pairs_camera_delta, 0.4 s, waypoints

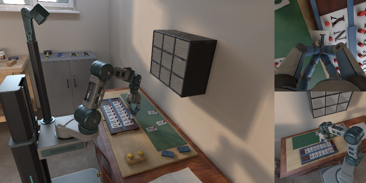R -29 147 1311, -4 90 43, -77 -31 57, 7, tips 0 -13 157, 13 0 157, 0 13 158, -13 0 157. Base. Camera 775, 4 -90 -43

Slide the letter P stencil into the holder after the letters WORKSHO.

position x=-22 y=+18 z=-40 rotation rx=-1.3 ry=+23.1 rz=+11.5 grip=-7 thumb thumb_x=+0 thumb_y=+8 thumb_z=-4 index index_x=-10 index_y=+0 index_z=-5 middle middle_x=+0 middle_y=-13 middle_z=-7 ring ring_x=+10 ring_y=+0 ring_z=-5
